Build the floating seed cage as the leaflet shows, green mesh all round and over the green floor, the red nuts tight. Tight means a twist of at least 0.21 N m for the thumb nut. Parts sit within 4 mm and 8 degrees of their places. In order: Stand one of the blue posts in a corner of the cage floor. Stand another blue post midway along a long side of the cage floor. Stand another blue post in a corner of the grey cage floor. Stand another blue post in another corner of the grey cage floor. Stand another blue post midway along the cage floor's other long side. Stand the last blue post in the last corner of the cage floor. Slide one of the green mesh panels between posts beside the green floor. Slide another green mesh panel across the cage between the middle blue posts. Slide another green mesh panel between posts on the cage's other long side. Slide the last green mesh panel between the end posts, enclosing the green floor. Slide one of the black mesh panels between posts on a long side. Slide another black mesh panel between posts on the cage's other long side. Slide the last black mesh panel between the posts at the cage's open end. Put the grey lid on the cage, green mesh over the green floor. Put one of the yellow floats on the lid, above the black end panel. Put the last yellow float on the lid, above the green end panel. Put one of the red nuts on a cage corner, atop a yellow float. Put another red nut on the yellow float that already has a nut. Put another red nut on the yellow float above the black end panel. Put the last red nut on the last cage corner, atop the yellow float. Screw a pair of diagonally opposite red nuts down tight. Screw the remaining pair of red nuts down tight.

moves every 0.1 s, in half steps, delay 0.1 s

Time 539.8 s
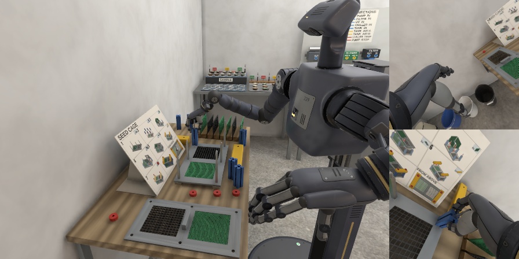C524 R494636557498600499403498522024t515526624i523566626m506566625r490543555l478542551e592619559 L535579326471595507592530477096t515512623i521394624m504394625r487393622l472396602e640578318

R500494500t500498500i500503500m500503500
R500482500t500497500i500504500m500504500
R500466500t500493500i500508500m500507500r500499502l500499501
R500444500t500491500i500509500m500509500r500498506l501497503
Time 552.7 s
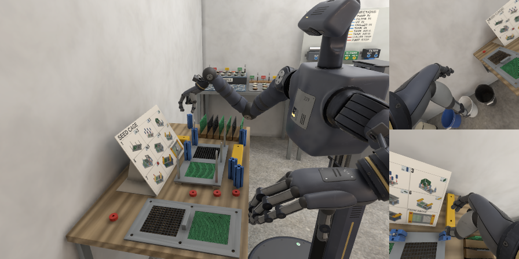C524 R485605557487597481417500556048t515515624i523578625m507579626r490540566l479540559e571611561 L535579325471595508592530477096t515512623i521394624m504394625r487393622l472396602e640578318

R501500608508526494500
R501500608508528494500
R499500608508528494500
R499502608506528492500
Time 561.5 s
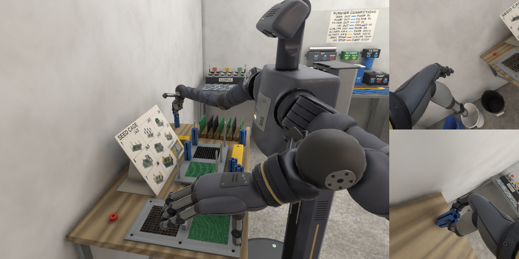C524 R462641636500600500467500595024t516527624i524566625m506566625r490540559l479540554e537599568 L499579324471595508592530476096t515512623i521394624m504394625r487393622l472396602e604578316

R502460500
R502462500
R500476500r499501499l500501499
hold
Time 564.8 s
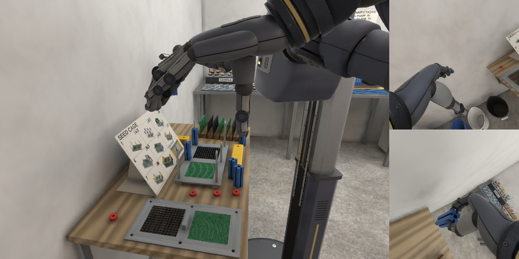C524 R462582637500600500467500595024t516527624i524566625m507566625r490543556l478542551e538548570 L499528324471595508592530476096t515512623i521394624m504394625r487393622l472396602e604529316

R502492498e502484498 L500490500e504482502
hold
R500498500
hold
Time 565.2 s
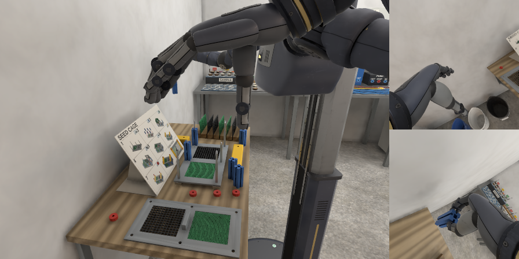C524 R463581636500600500467500595024t516527624i524566625m507566625r490543556l478542551e538544570 L499526324471595508592530476096t515512623i521394624m504394625r487393622l472396602e604525316

hold
hold
B493500493
B480500479
R508498502 B465501462
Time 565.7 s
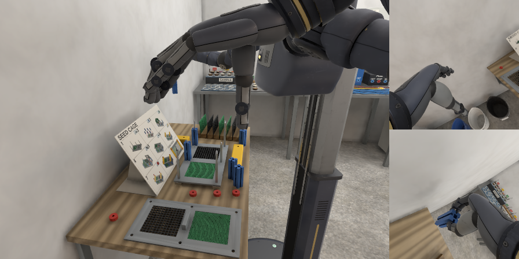C524 R464581637500600500468500595024t516527624i524566625m507566625r490543556l478542551e540544570 L499527325471595508592530476096t515512623i521394624m504394625r487393622l472396602e605525316

L516494504 B453502449
R520494506 L518492504 B446503442
Ri498489497 B446503443
L500500496 B452502451
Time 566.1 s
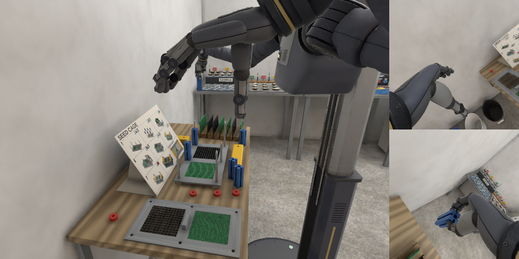C524 R512581652500600500482500598024t516527624i524566625m507566625r490543556l478542551e577544575 L502526338472595512588530463096t515512623i521394624m504394625r487393622l472396602e605525314

R489498494 B463501463
B478501477
R485502497 L487506499
R486504501 L490504500
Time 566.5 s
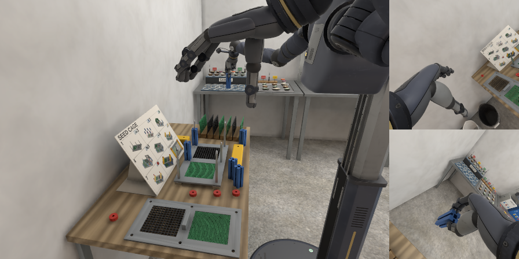C524 R556580659499600500494500600024t516527624i523566625m506566625r490543556l478542551e610544575 L508526348473595515583531453096t515512623i521394624m504394625r487393622l472396602e605525312

hold
L498500500
hold
hold
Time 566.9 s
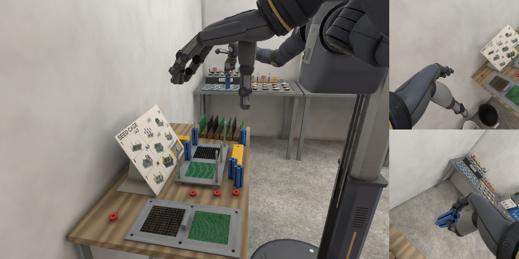C524 R553581659500600500494500600024t516527624i523566625m506566625r490543556l478542551e609544575 L505527348474595515583530453096t515512623i521394624m504394625r487393622l472396602e605525312

hold
hold
hold
hold
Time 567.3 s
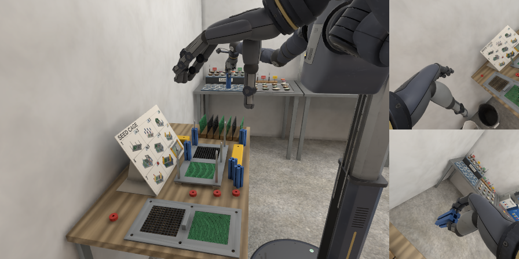C524 R554580659500600500494500600024t516527624i523566625m506566625r490543556l478542551e609544575 L507526348474595515583530453096t515512623i521394624m504394625r487393622l472396602e606525312

R500500484
R498502464500498500500
R490506439500490500500
R486508419500482500500
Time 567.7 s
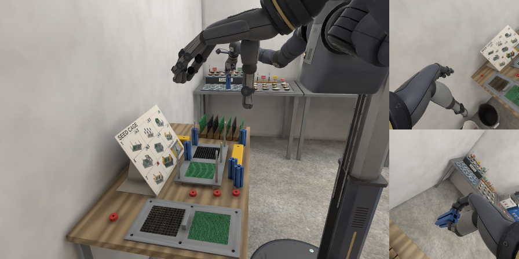C524 R553581655500600500493500600024t516527624i523566625m506566625r490543556l478542551e611546574 L506526348474595515583530453096t515512623i521394624m504394625r487393622l472396602e606525312

R485508409500474500500
R485508405498468500500
R485510405498464500500
R485510407500464500500
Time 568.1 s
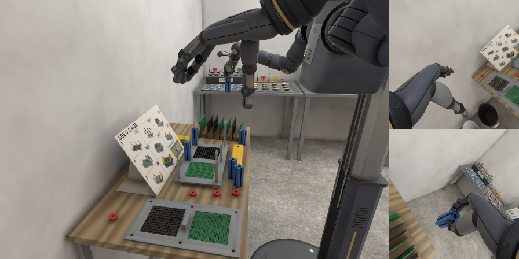C524 R550583636500600500475500597024t516527624i523566625m506566625r490543556l478542551e622553569 L506526348474595515583530453096t515512623i521394624m504394625r487393622l472396602e606525312

R485510407500462500500
R483510407498462498500
R483510407498464498500e531510485
R485510407498464500500
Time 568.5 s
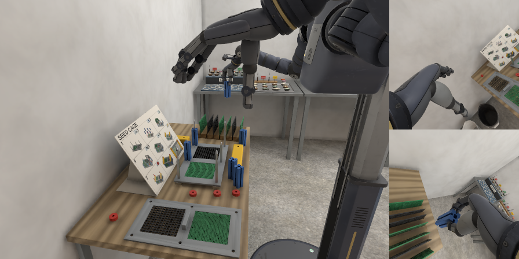C524 R547585616500600500449500586024t516527624i523566625m506566625r490543556l478542551e631558564 L506526348474595515583530453096t515512623i521394624m504394625r487393622l472396602e605525312

R485510407500464500500
R485508407500464500500
R485510407498462500500
R483510407498462500500
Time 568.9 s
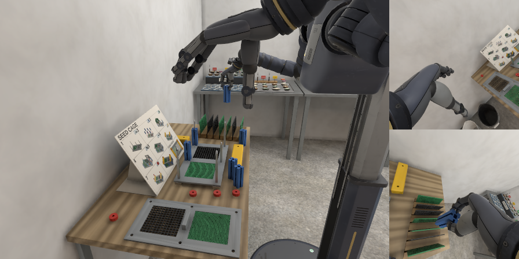C524 R543587595500600501428500569024t516527624i523566625m506566625r490543556l478542551e636561560 L506526348474595515583530453096t515512623i521394624m504394625r487393622l472396602e605525312

R483510407498464500500
R485510407498464500500
R485510407500464500500
R485510407500466500500
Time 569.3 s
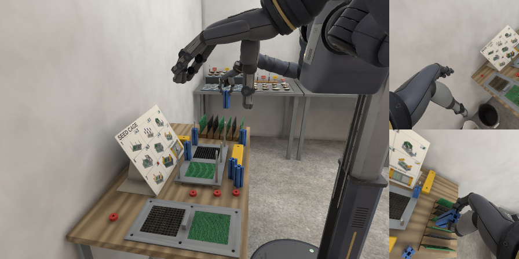C524 R540590575500600500411500546024t516527624i523566625m506566625r490543556l478542551e639562558 L506526348474595515583530453096t515512623i521394624m504394625r487393622l472396602e605525312

R485512407498470500500
R484516409498474500500
R486520429500484500500
R491520453500494500500
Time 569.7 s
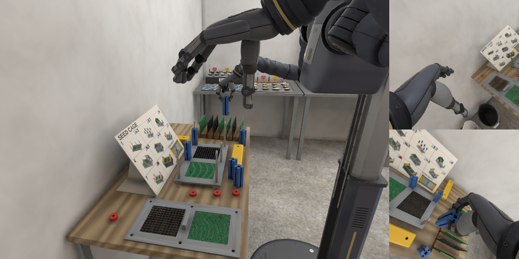C524 R536593554500600500403500525024t516527624i523566625m506566625r490543556l478542551e637564557 L506526348474595515583530453096t515512623i521394624m504394625r487393622l472396602e605525312

R497512476498498500500
R500502492t500520494
R502500500
hold
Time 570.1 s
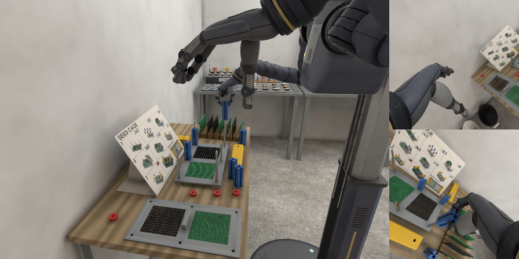C524 R535595547500600500402500522024t516527624i523566625m506566625r490543556l478542551e636566555 L506526348474595515583530453096t515512623i521394624m504394625r487393622l472396602e605525312

hold
hold
R498502500
R498506500
R498508500
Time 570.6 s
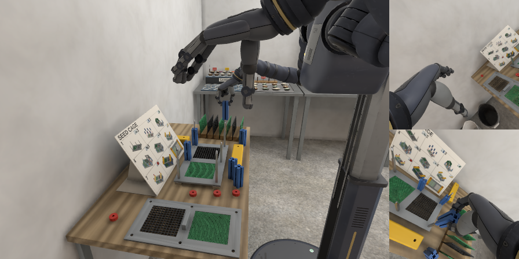C524 R535596547500600500402500522024t515527624i523566625m506566625r490543556l478542551e636566555 L506526348474595515583530453096t515512623i521394624m504394625r487393622l472396602e605525312

R498508500
R500508500
R500508500
R500508500
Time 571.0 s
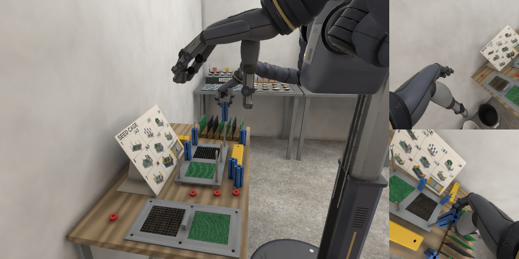C524 R535597548500600499402500522024t515527624i523566625m506566625r490543556l478542551e636567554 L506526348474595515583530453096t515512623i521394624m504394625r487393622l472396602e605525312

R500508500t502520494
R500506500
hold
R500500500
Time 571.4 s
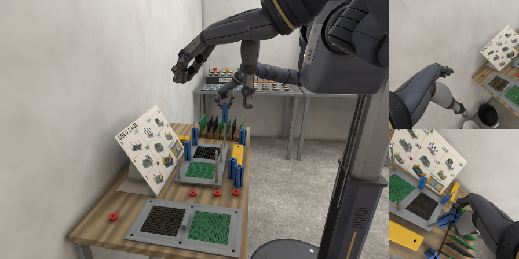C524 R535599548500600500402500522024t515527624i523566625m506566625r490543556l478542551e636567553 L506526348474595515583530453096t515512623i521394624m504394625r487393622l472396602e605525312

hold
hold
R500516500
R500534500
R502550500
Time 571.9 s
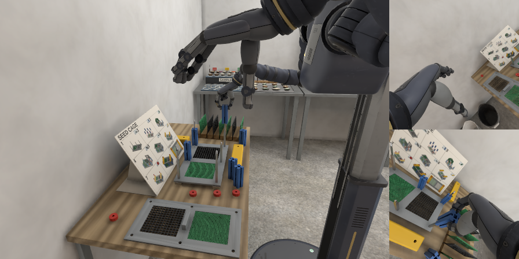C524 R535602548500600499402500522024t515527624i523566625m506566625r490543556l478542551e637567553 L506526348474595515583530453096t515512623i521394624m504394625r487393622l472396602e605525312

R502558500
R502562498502498502500
R500562500
R500562500
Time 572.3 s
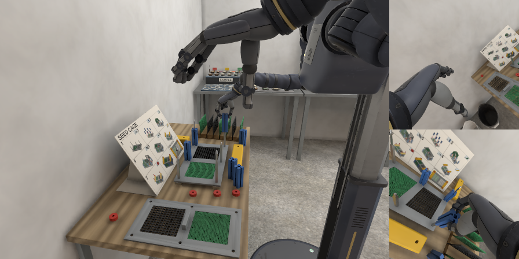C524 R535615547500600500402500521024t515527624i523566625m506566625r490543556l478542551e639570549 L506526348474595515583530453096t515512623i521394624m504394625r487393622l472396602e605525312

R502562498
R502562500
R502560500500500502500
R500552500
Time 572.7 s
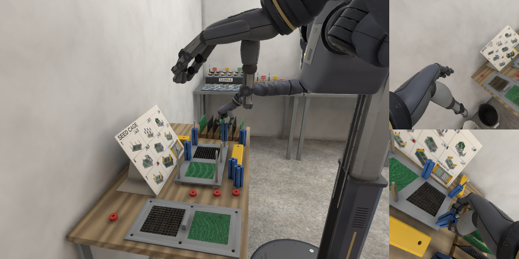C524 R535628547500600500402500521024t515527624i523566625m506566625r490543556l478542551e639573545 L506526348474595515583530453096t515512623i521394624m504394625r487393622l472396602e605525312

R500542498
R500526498
R500512498
R500504498t503520494
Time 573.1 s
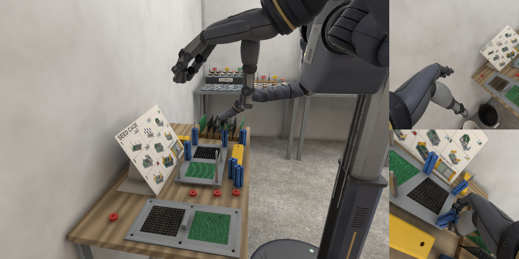C524 R535636547499600501402499521024t515527624i523566625m506566625r490543556l478542551e638575542 L506526348474595515583530453096t515512623i521394624m504394625r487393622l472396602e605525312

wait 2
Rt502510498i499495499m500495499
R500498498t499500500i500499500m500499500
Rt500499500i500501500m500501500
R500494500t500498500i500503500m500503500
R500484500t501497500i500504500m500504500
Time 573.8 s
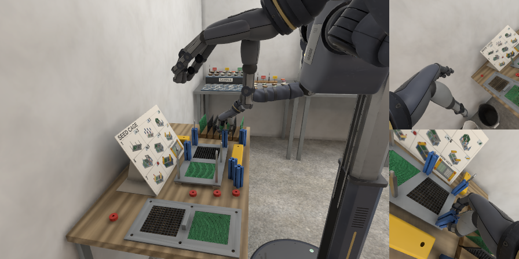C524 R535636547499600501402499521027t514525624i523567625m506567626r490543556l478542551e638575541 L506526348474595515583530453096t515512623i521394624m504394625r487393622l472396602e605525312

R500470502t501493500i500508500m500508500r500499502l500499501
R500446502t500492500i500508500m500509500r500500504l501498505
R502428498500498500500r500499504l500499503
R502430481500492500500i501503500r500497504l501498503
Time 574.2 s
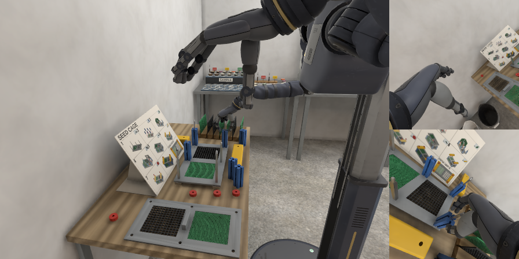C524 R535629547499600501402499521041t515519624i523575625m507575626r490543558l478541553e639574543 L506526348474595515583530453096t515512623i521394624m504394625r487393622l472396602e606525312

R501444467500486500500r500497504l501498503
R501464449500478498500r500499505
R500482436500470498500l500500502
R501496430500466500500r500500502
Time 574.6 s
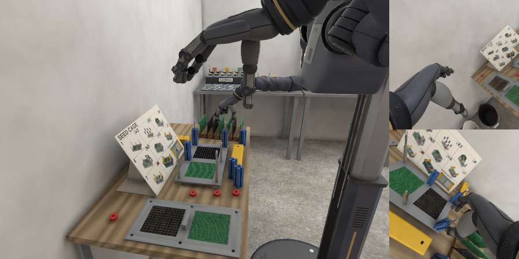C524 R535617540499600501401499510047t514516624i524578625m507578626r490540564l479538557e639570548 L506526348474595515583530453096t515512623i521394624m504394625r487393622l472396602e605525312

R500504428500464500500r500500501l500500501
R502506428498464500500l500500501
R502508430498466500500l500500501
R501508430500466498500
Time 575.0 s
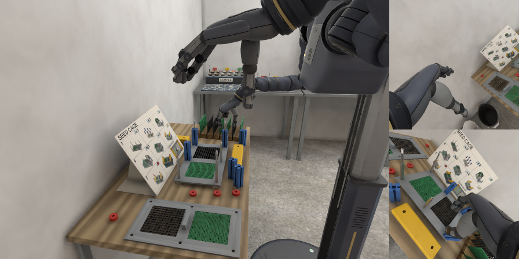C524 R535617524499600501401499484047t514516624i524578625m507578626r490540566l479538559e637570550 L506526348474595515583530453096t515512623i521394624m504394625r487393622l472396602e605525312

R500506428500464498500
R500508428498464500500
R502510430498464500500
R502510430500464500500
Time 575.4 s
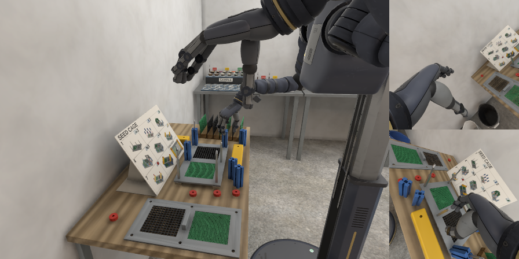C524 R536619509500600500409500458047t514516624i524578625m507578626r490540566l478539559e631571551 L506526348474595515583530453096t515512623i521394624m504394625r487393622l472396602e605525312

R502512430500466500500
R501516430500466498500
R501520430500464498500
R501528430498466500500
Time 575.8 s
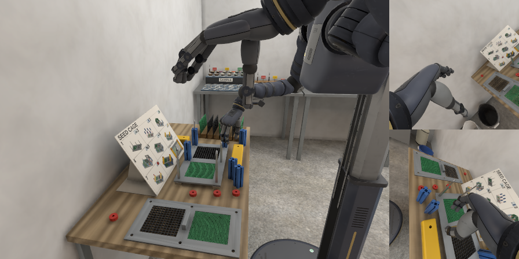C524 R536622493500600501424500435047t514516624i524578625m507578626r490540566l478539559e622574549 L506526348474595515583530453096t515512623i521394624m504394625r487393622l472396602e605525312

R501536434498470500500
R502540452500480500500
R502540473500490500500
R502526489
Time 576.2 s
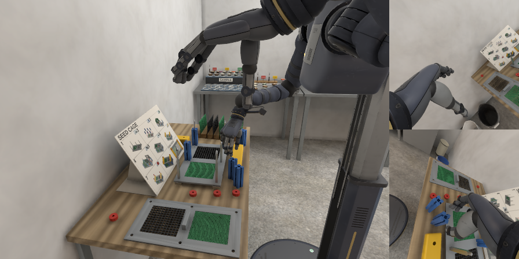C524 R536629480500600501440501420047t514516624i524578625m507578626r490540566l478539559e615577544 L506526348474595515583530453096t515512623i521394624m504394625r487393622l472396602e605525312

hold
R500500500
hold
hold
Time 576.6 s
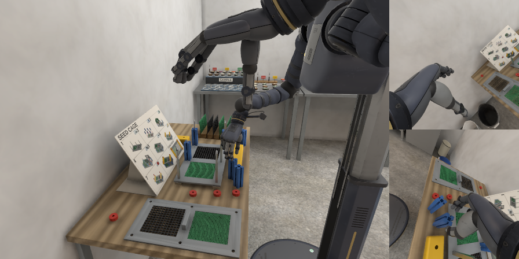C524 R536633478500600500441500419047t514516624i524578625m507578626r490540566l478539559e615578542 L506526348474595515583530453096t515512623i521394624m504394625r487393622l472396602e605525312

hold
R500516502t501505500i500495500m500495500
R498534502
R500542502t500505500i500495500m500495500
R498536500t500504500i500496500m500494500
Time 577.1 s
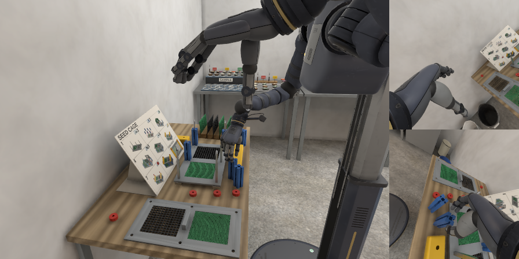C524 R536636478500600500441500419040t515519624i524574625m506574626r490540566l478539559e614579542 L506526348474595515583530453096t515512623i521394624m504394625r487393622l472396602e605525312

R500522500t500504500i500496500m500494500
Rt500504500i500496500m500494500
Rt500504500i500496500m500494500
Rt500504500i500496500m500494500
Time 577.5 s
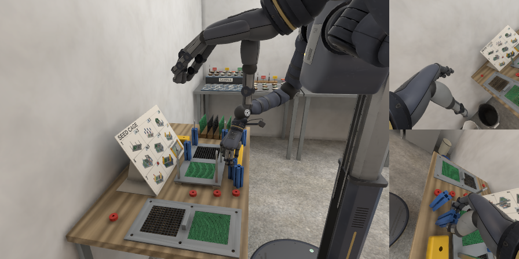C524 R536642478500600500441500420030t515524624i524569625m506568626r490540566l478539559e614579541 L506526348474595515583530453096t515512623i521394624m504394625r487393622l472396602e605525312

Rt500499500i500496500m500500499
Ri500495500
Rt500507498i499499499m500495498
Rt501517496i499496498m499491497r500500498l501501498
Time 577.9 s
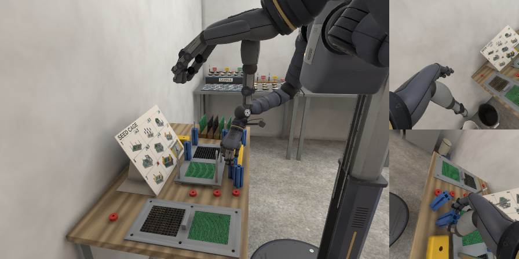C524 R536641478500600500441500420028t515522625i524565625m507566625r490540566l478539559e614579541 L506526348474595515583530453096t515512623i521394624m504394625r487393622l472396602e605525312

Rt502524493i498492497m499488496r500500497
Rt502523494i499491498r500500497l501501497
Rm500488496r500500497
Rr500500497l500500498
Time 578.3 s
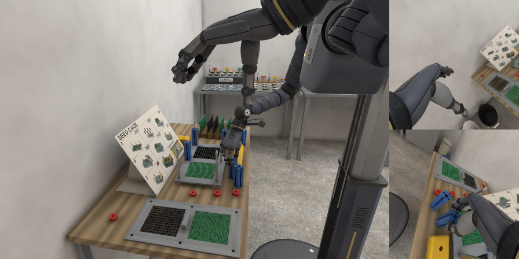C524 R536641478500600500441500420024t515526624i523566625m506565625r490540563l479540557e615579541 L506526348474595515583530453096t515512623i521394624m504394625r487393622l472396602e605525312

Rt501521494i499490497r500500497l500500498
R500498500r500500497l500500498
R500486500
R500468500r500501497l500501498
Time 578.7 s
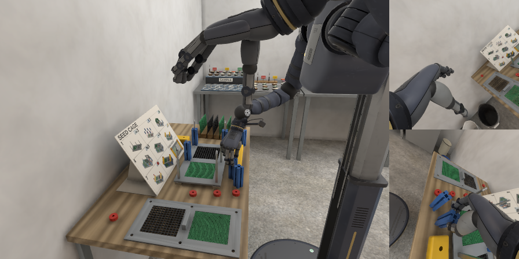C524 R536641478500600500441500420024t516526624i524565625m507565626r490540560l479540554e615579541 L506526348474595515583530453096t515512623i521394624m504394625r487393622l472396602e605525312

R500444500e502494508
R500424500e498492511
R500410500i498491497r499501499l500501499e491490516
R498402500500498500500e484490518
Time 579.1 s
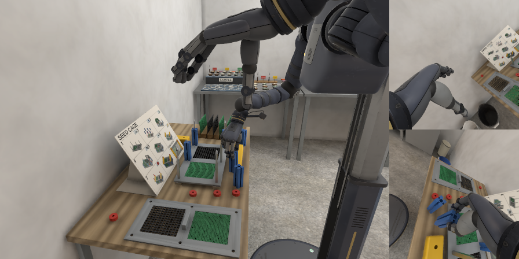C524 R536630478500600500441500420024t516526624i524565625m507565626r490541557l478541552e615578543 L506526348474595515583530453096t515512623i521394624m504394625r487393622l472396602e606525312

R498400500500492500500
R495400497500486498500r500502499
R488402492500478498500
R480408486500472500500
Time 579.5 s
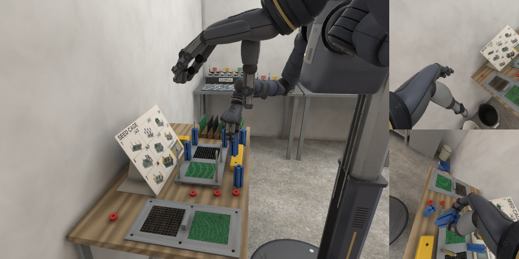C524 R536608478500600500445500416024t516526624i523565625m507565626r490542556l478542551e609575547 L506526348474595515583530453096t515512623i521394624m504394625r487393622l472396602e606525312

R468426477500472500500
R458446470500476498500
R460470470500480498500
R465492473500484500500
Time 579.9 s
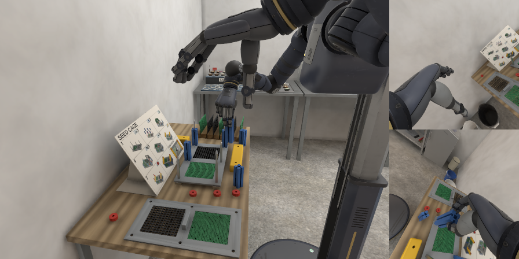C524 R529592474500600500463500407024t516526624i523565625m507565626r490543556l478542551e591572546 L506526348474595515583530453096t515512623i521394624m504394625r487393622l472396602e606525312

R461504472500486500500
R456510469500484500500
R461520472500486500500t500521494m499487495
R473526480498492500500
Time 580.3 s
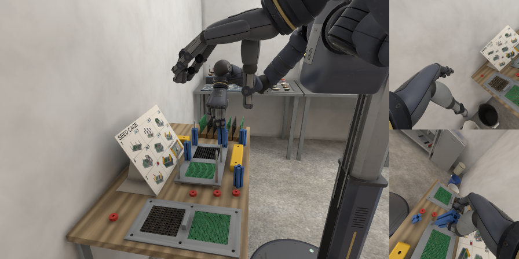C524 R521592467500600501475501403024t516526624i523565625m507565626r490543556l478542551e579570539 L506526348474595515583530453096t515512623i521394624m504394625r487393622l472396602e606525312

R488518491
hold
hold
hold
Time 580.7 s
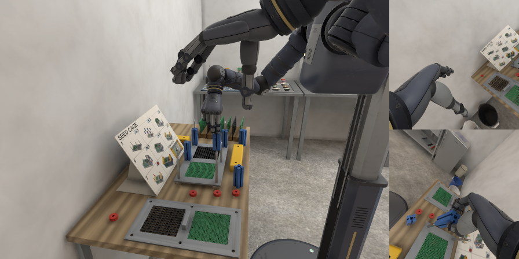C524 R517595464500600500478500402024t515526624i523565625m506564626r490543556l478542551e577571536 L506526348474595515583530453096t515512623i521394624m504394625r487393622l472396602e606525312

hold
hold
R500502500500498502500
R502504500501496506500i500492498m499487494
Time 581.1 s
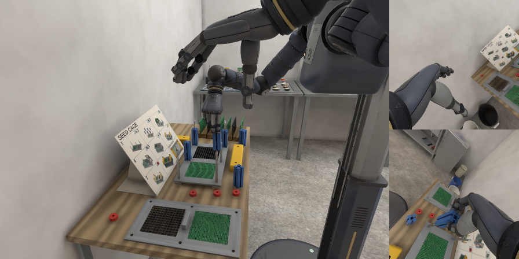C524 R517595464500600500478500402024t515526624i523565625m506564626r490543556l478542551e577571536 L506526348474595515583530453096t515512623i521394624m504394625r487393622l472396602e606525312

R503508497500496508500
R502508500
R500508500
R500508500
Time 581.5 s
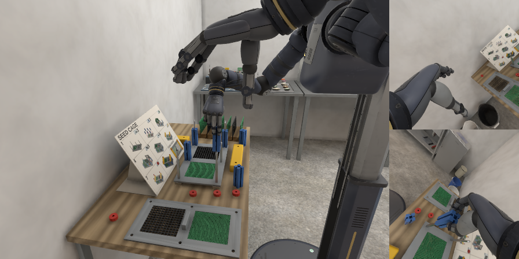C524 R517597464496600500480499402024t515526624i524565625m506564625r490543556l478542551e578571537 L506526348474595515583530453096t515512623i521394624m504394625r487393622l472396602e606525312

R500510498
R500508500
R500506500500498500500
hold
